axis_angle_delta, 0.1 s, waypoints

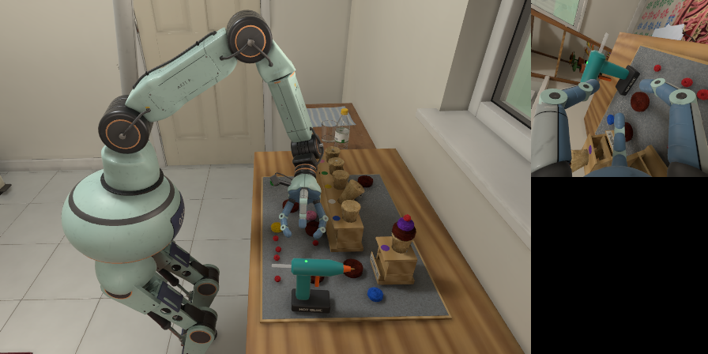R 404 -179 878, -14 -89 -43, 8 42 -90, 65, tips 0 -41 147, 35 20 147, -35 20 146. Base. Camera 305 -843 1487, 1 83 -56, 100 -3 -3

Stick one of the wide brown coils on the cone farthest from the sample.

position: -0.4 5.0 -0.8; rotation: 0.91 -0.27 -0.32 18.6; gripper: 5.9; thumb: 0.0 0.3 -0.1; index: -0.4 -0.2 -0.1; middle: 0.4 -0.2 -0.1
base: 0.0 0.0 0.0
